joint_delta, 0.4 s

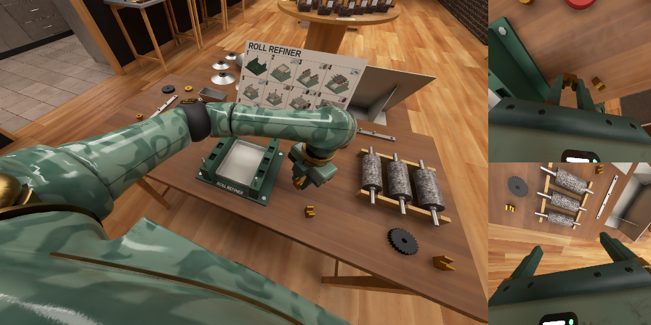R joints 132 65 -102 98 -119 109 -125, 524 -378 1146, 33 1 -94, 79 54 28, 110. L joints 79 7 -80 94 112 -121 90, 430 -31 891, 0 0 -100, -58 -82 0, 26. Torso joints 293. Base. Camera 150 28 1318, 53 23 -82, 40 -92 0

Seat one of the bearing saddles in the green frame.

R500499500499500500500500 L519563581514588397209474 B500500500
